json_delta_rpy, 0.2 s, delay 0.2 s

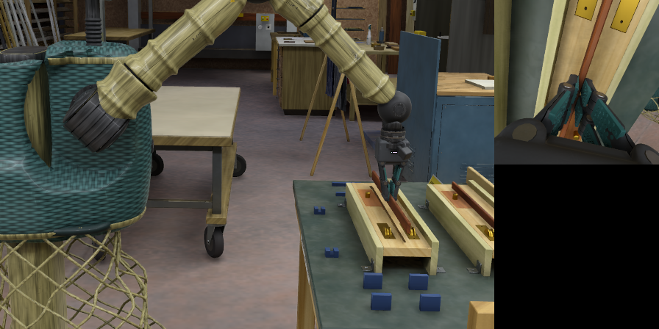R 830 -207 118, 1 1 -100, -99 14 -1, 7. Base. Camera 228 -1883 619, 12 96 -24, 99 -12 2

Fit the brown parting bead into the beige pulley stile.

{"arm": {"position": {"x": -1.6, "y": 0.9, "z": -7.0}, "grip": 0.00}}
